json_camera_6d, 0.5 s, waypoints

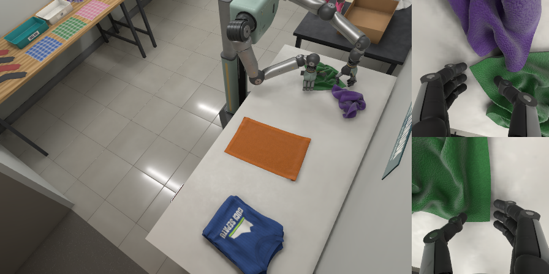R 688 -354 1815, 18 48 86, -18 88 -45, 49, tips 0 -34 145, 23 33 146, 0 33 147, -23 33 146. L 921 -367 1791, 10 54 84, -98 -9 17, 50, tips 0 35 145, 23 -33 146, 0 -33 146, -23 -34 146. Base. Camera 2266, -14 -52 -84
{"right": {"position": [0.688, -0.354, 1.815], "rotation": [0.968, 0.071, -0.240, -0.176, 0.877, -0.448], "gripper": 0.049, "thumb": [0.000, -0.034, 0.145], "index": [0.023, 0.033, 0.146], "middle": [0.000, 0.033, 0.147], "ring": [-0.023, 0.033, 0.146]}, "left": {"position": [0.921, -0.367, 1.791], "rotation": [-0.167, 0.840, -0.516, -0.981, -0.091, 0.170], "gripper": 0.050, "thumb": [0.000, 0.035, 0.145], "index": [0.023, -0.033, 0.146], "middle": [0.000, -0.033, 0.146], "ring": [-0.023, -0.034, 0.146]}, "base": [0.000, 0.000, 0.000]}

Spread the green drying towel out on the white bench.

{"right": {"position": [0.689, -0.350, 1.822], "rotation": [0.970, 0.081, -0.229, -0.179, 0.877, -0.445], "gripper": 0.050, "thumb": [0.000, -0.035, 0.145], "index": [0.023, 0.033, 0.146], "middle": [0.000, 0.034, 0.147], "ring": [-0.023, 0.033, 0.146]}, "left": {"position": [0.923, -0.364, 1.794], "rotation": [-0.161, 0.845, -0.510, -0.983, -0.090, 0.161], "gripper": 0.050, "thumb": [0.000, 0.034, 0.145], "index": [0.023, -0.033, 0.146], "middle": [0.000, -0.033, 0.146], "ring": [-0.023, -0.033, 0.146]}, "base": [0.000, 0.000, 0.000]}
